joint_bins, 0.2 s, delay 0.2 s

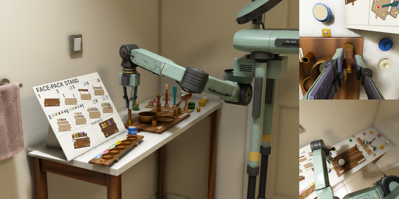R joints -80 106 75 94 73 102 73, 665 258 915, 1 -1 -100, 100 -1 1, 19. Torso joints 544. Base. Camera -208 1742 1324, 45 -87 -22, -89 -46 0

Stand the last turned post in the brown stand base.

128 126 130 130 130 126 128 20 128 128 128 128
